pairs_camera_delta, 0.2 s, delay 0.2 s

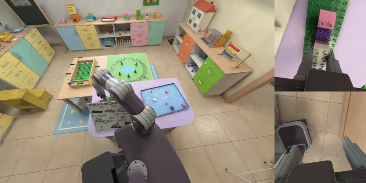R 528 612 365, 0 56 83, 42 75 -51, 94. L -331 69 937, -1 57 82, -42 -75 51, 31. Base. Head 65 56. Camera 1677, 0 -56 -83

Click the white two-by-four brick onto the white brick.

R: position x=-4 y=-5 z=+0 rotation rx=-0.2 ry=+0.2 rz=-0.1 | L: position x=+0 y=+2 z=+2 rotation rx=-0.1 ry=+0.8 rz=-0.2 grip=-10 | base forward=+0 left=+0 turn_left=+0.0
